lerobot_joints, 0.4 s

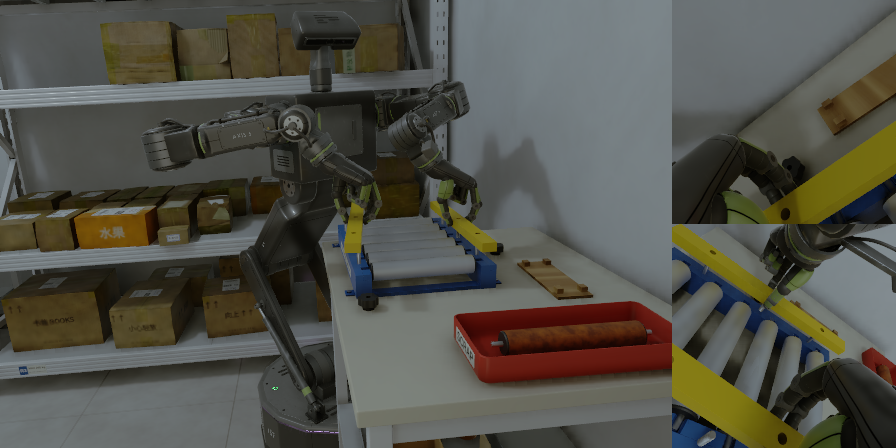R joints 80 70 -73 113 93 -61 -7, 455 -245 123, 1 -1 -100, 66 75 0, 23, tips 15 28 124, 24 66 125, 7 66 125, -10 43 56, -22 42 51. L joints 98 -7 -104 66 73 -103 128, 539 -25 89, 2 0 -100, -54 -84 -2, 23, tips 15 -28 124, 24 -65 125, 6 -66 125, -10 -43 56, -22 -42 51. Torso joints 356. Base. Camera 1215 -862 380, -77 58 -27, 61 79 -5
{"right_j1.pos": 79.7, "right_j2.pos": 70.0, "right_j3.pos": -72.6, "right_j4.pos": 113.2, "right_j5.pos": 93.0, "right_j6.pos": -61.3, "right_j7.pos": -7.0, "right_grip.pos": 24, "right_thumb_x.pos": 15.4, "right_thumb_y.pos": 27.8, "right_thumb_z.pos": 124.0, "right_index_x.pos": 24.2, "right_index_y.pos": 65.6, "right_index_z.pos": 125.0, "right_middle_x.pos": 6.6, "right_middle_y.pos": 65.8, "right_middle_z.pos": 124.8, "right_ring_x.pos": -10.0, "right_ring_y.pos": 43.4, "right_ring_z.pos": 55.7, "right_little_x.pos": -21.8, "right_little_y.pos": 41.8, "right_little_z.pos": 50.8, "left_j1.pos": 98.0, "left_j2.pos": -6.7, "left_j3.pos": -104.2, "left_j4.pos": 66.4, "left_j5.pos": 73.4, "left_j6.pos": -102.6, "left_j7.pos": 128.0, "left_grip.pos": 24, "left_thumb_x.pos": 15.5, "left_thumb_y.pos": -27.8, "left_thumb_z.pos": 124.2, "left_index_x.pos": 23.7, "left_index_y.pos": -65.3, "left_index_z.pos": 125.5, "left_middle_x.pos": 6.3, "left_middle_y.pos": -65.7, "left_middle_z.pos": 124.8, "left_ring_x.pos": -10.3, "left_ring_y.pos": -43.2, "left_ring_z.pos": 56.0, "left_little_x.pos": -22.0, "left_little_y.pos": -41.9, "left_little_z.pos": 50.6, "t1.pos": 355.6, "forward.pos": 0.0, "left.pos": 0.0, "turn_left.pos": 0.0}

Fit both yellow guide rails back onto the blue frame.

{"right_j1.pos": 76.5, "right_j2.pos": 72.6, "right_j3.pos": -72.3, "right_j4.pos": 119.2, "right_j5.pos": 96.8, "right_j6.pos": -59.7, "right_j7.pos": -13.5, "right_grip.pos": 9, "right_thumb_x.pos": 17.1, "right_thumb_y.pos": 46.0, "right_thumb_z.pos": 118.6, "right_index_x.pos": 22.8, "right_index_y.pos": 56.2, "right_index_z.pos": 122.5, "right_middle_x.pos": 6.1, "right_middle_y.pos": 57.2, "right_middle_z.pos": 121.4, "right_ring_x.pos": -10.1, "right_ring_y.pos": 43.7, "right_ring_z.pos": 55.6, "right_little_x.pos": -21.4, "right_little_y.pos": 41.8, "right_little_z.pos": 50.7, "left_j1.pos": 98.0, "left_j2.pos": -6.7, "left_j3.pos": -104.2, "left_j4.pos": 66.3, "left_j5.pos": 73.4, "left_j6.pos": -102.6, "left_j7.pos": 128.0, "left_grip.pos": 8, "left_thumb_x.pos": 16.5, "left_thumb_y.pos": -47.8, "left_thumb_z.pos": 118.2, "left_index_x.pos": 21.7, "left_index_y.pos": -52.3, "left_index_z.pos": 121.5, "left_middle_x.pos": 6.3, "left_middle_y.pos": -58.7, "left_middle_z.pos": 122.9, "left_ring_x.pos": -10.4, "left_ring_y.pos": -43.4, "left_ring_z.pos": 55.9, "left_little_x.pos": -21.6, "left_little_y.pos": -41.9, "left_little_z.pos": 50.5, "t1.pos": 355.6, "forward.pos": -0.1, "left.pos": 0.0, "turn_left.pos": 0.0}
